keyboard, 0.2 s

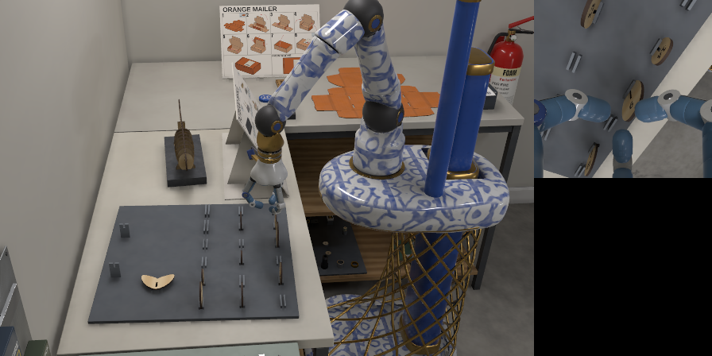R 11 915 1318, -1 100 0, 100 1 2, 24, tips 0 -20 133, 17 10 132, -17 10 132. Base. Camera 1030, 0 53 85, 100 -1 0

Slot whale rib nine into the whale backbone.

> d20 f11 s11 q1
